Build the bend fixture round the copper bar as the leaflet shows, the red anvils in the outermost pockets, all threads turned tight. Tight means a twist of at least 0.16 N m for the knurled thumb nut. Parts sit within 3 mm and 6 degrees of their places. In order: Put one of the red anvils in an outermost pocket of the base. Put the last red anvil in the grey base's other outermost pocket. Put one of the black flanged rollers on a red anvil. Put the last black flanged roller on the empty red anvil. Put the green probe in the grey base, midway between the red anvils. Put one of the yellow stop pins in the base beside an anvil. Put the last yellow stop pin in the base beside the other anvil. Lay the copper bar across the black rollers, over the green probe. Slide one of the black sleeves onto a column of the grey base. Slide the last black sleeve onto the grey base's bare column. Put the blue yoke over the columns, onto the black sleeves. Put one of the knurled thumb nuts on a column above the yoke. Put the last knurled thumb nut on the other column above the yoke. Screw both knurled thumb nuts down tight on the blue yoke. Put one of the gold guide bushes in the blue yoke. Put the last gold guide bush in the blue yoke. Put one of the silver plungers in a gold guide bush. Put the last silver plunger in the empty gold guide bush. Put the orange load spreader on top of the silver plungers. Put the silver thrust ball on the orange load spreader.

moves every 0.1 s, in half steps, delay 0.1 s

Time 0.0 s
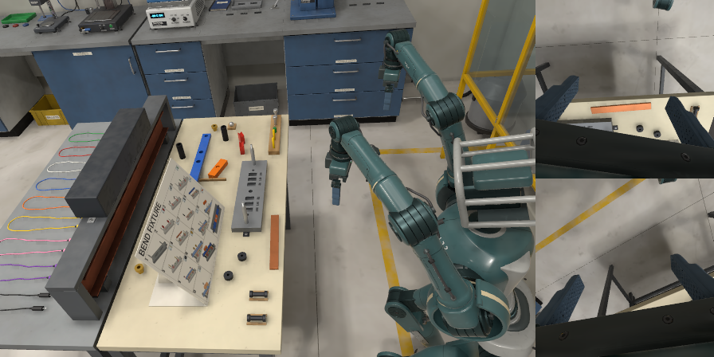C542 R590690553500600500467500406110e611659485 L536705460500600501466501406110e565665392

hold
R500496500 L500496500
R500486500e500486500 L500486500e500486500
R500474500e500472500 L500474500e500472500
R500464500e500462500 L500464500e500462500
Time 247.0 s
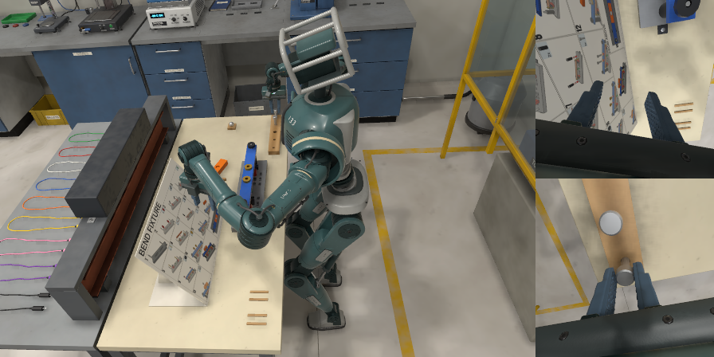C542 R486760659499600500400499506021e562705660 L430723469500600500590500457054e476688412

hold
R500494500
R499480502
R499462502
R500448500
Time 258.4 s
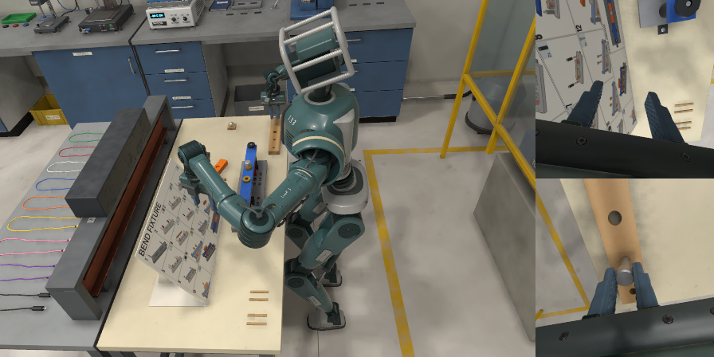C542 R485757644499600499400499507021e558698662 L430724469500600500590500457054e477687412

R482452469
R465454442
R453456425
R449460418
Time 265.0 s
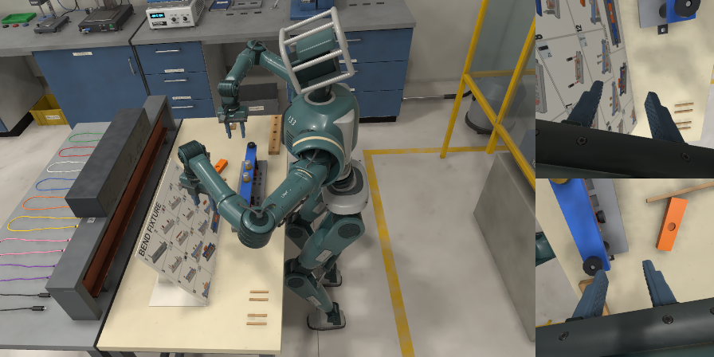C542 R447730576500600498400500506045e475677646 L430723469500600500590500457054e477687412

R478500604
R477500603
R477500603
R477500603e557510535
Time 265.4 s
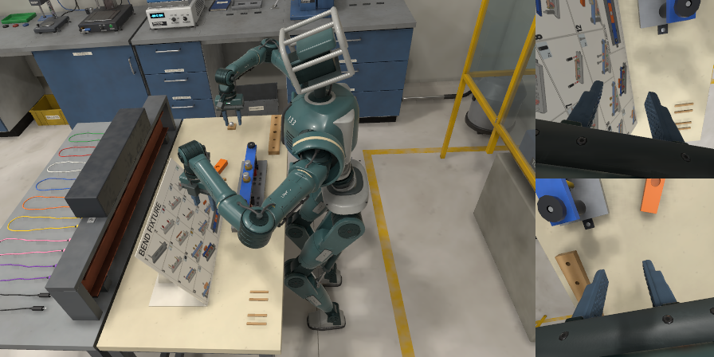C542 R442730599500600498400500506045e489682658 L430724469500600500590500457054e477687412

R475500604
R477500603
R478500604
R477500606
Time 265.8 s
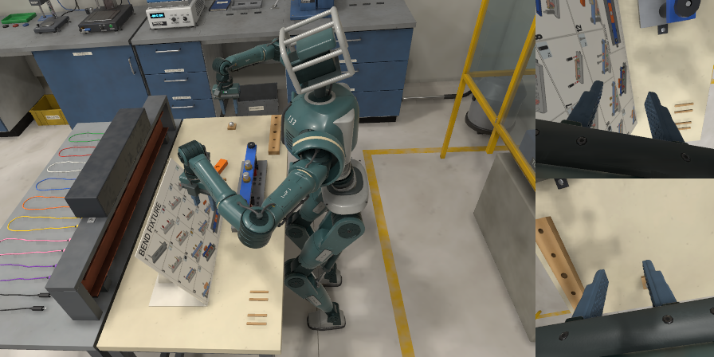C542 R436730622500600498400500506045e499685663 L430724469500600500590500457054e477687412

R477504603
R478512601502500501500
R480534590
R483558577
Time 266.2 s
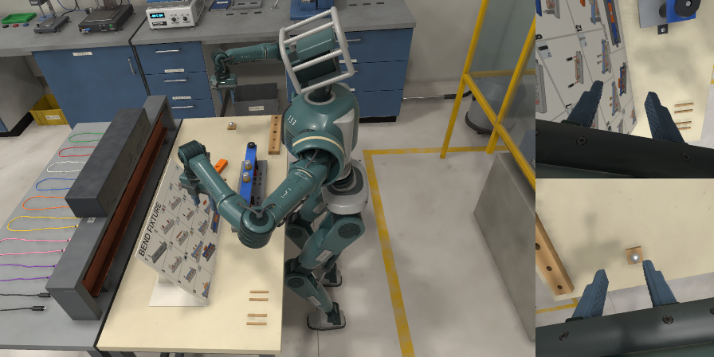C542 R432733644499600499400499506045e504687665 L430724469500600500590500457054e477687412

R490578549
R495586525e500512500
R498578509
R499566502 L500500503
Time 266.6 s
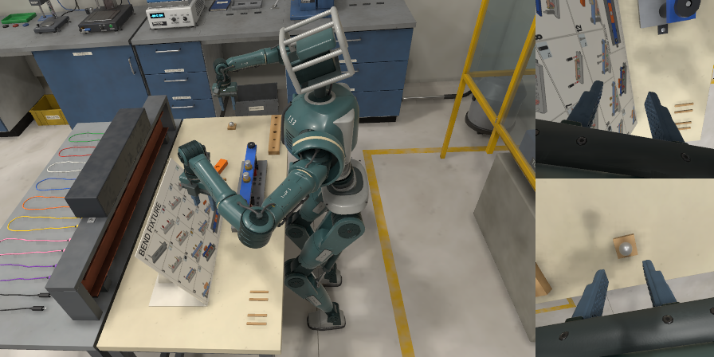C542 R430751651499600499400499506045e504691665 L430724469500600500590500457054e477687412

R501554498 L499500517
R500540497 L496502536
R498522499 L493504565
R500508500 L493506590
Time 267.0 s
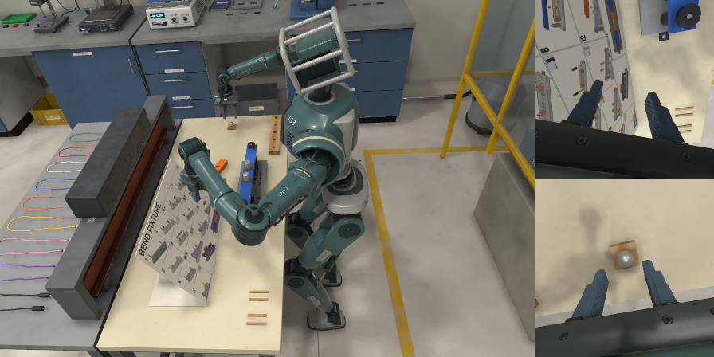C542 R430760651499600499400499507045e503693665 L429724477500600500590500457054e471686417

L491508604502500501500
L490508606
L491506607
L491506607
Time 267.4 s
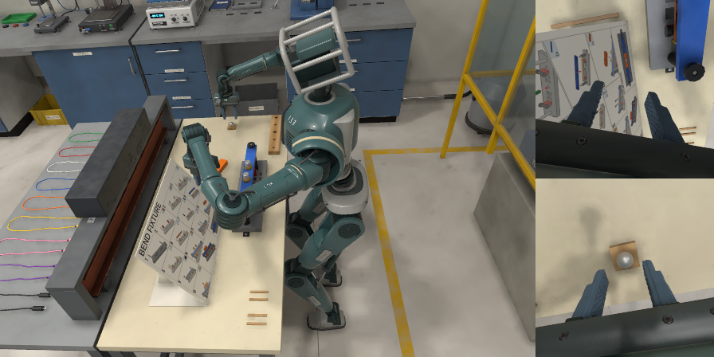C542 R430760651499600499400499507045e504693665 L428725500499600500590501457054e456685432

L491506607
L491506607e456492591
L490506606e463490594
L490506606e470492595
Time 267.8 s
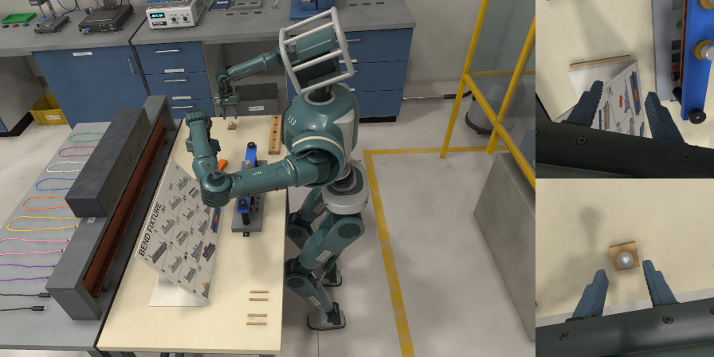C542 R430760651499600499400499507045e504693665 L425727524499600500590500457054e446684453

L493508606
L491506607
L491506607
L491510607
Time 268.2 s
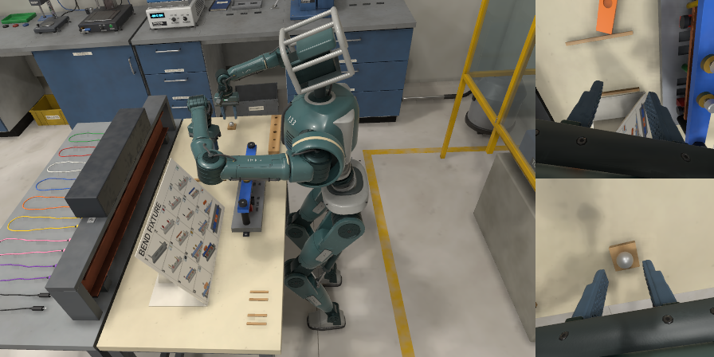C542 R430760651499600499400499507045e504693665 L424728547500600500590500457054e442683475

L492522603
L493540593
L492564572
L493584549
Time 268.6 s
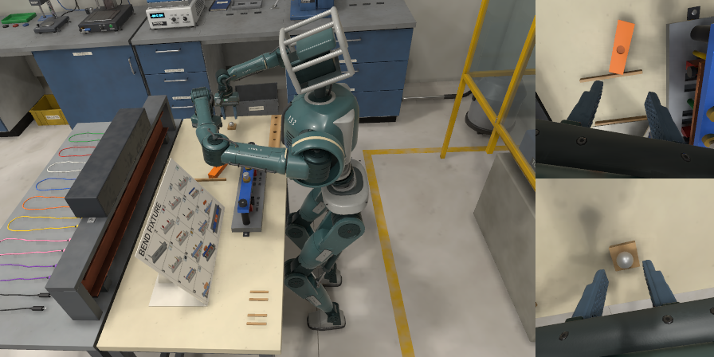C542 R430760651499600499400499507045e504693665 L422737568499600500590500457054e444687496

L495586525503500500500
L499576507
L500570500
L500566500
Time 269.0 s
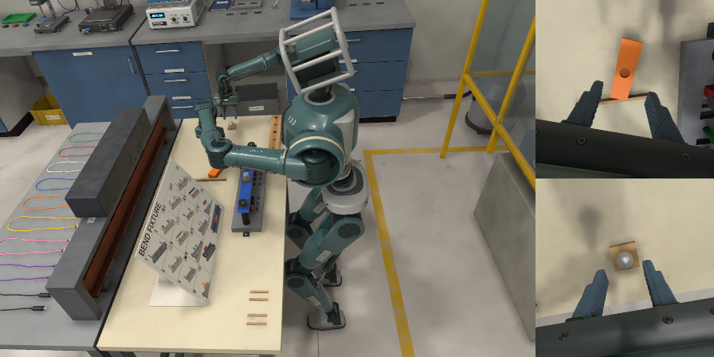C542 R430760651499600499400499506045e504693665 L422755571500600501590501457054e445696499

L498554499
L500540500
L500522500
hold
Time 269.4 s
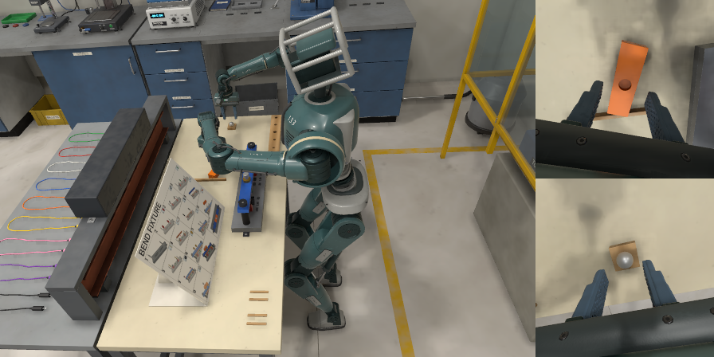C542 R430760651499600499400499507045e504693665 L422764571500600501590501457054e445701500

hold
hold
L498508499
L498518499
L500534500
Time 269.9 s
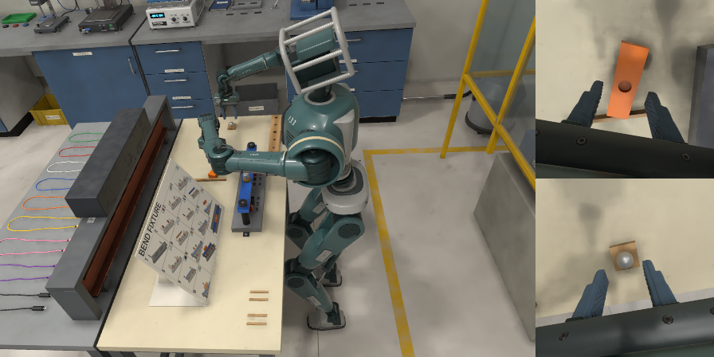C542 R430760651499600499400499507045e504693665 L421766571500600501590501457054e445702499

L500542500
L501538498
L500524500
L500512500
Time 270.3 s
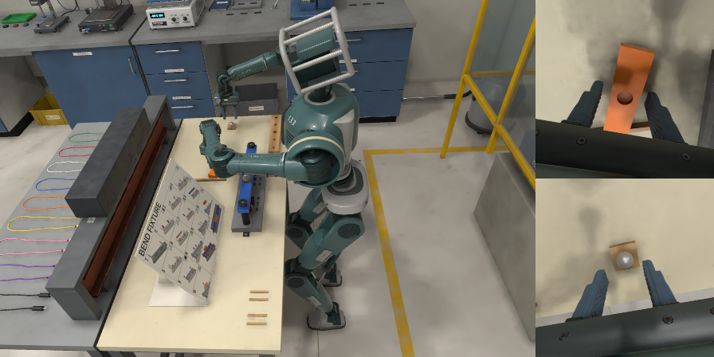C542 R430760651499600499400499507045e504693665 L422773571499600501590501457054e446706500

hold
hold
L500500500500500500460
L500500500500500500460
L500500500500500500460
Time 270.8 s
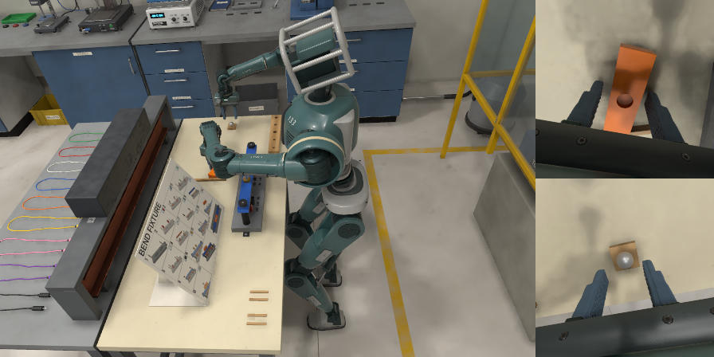C542 R430760651499600499400499507045e504693665 L422774571499600501590501457047e446706500

L500500500500500500460
L500500500500500500466
hold
L500498500
L503484497
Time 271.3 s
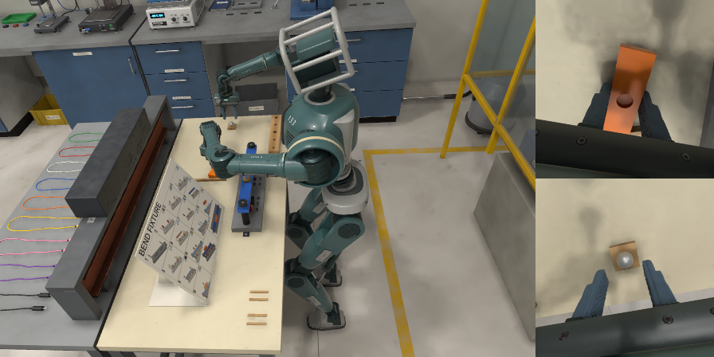C542 R430760651499600499400499507045e504693665 L422774571500600501590501457034e446706500

L505466491499498502500
L517442470499490502500
L532428446497484500500
L541422435498482499500
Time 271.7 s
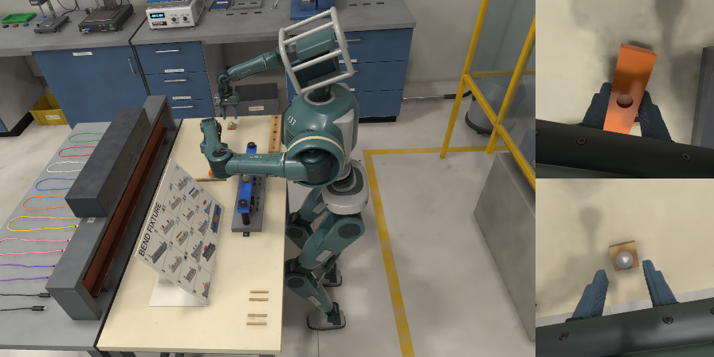C542 R430760651499600499400499507045e504693665 L424766566499600501592501461034e443700492

L545420431500482500500
L545420431500482500500
L546424429500482500500
L548424430498480499500
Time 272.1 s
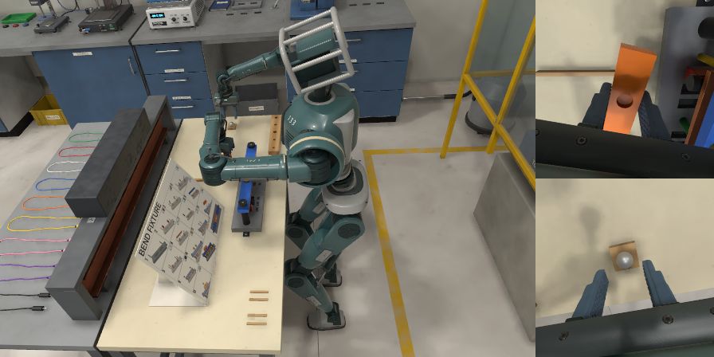C542 R430760651499600499400499507045e504693665 L434750551499600501597501474034e442692474

L548426430498480499500
L545430431500480500500
L542438434500482500500
L534460450500486500500
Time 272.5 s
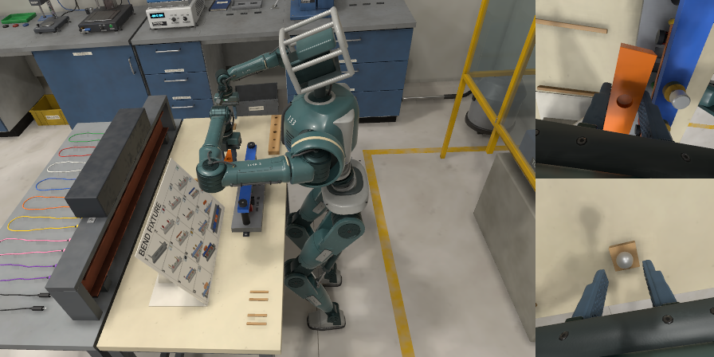C542 R430760651499600499400499507045e504693665 L444735536499600500599501488034e444685460

L523484470500492500500
L510494485
L501496496500498500500
L500496500
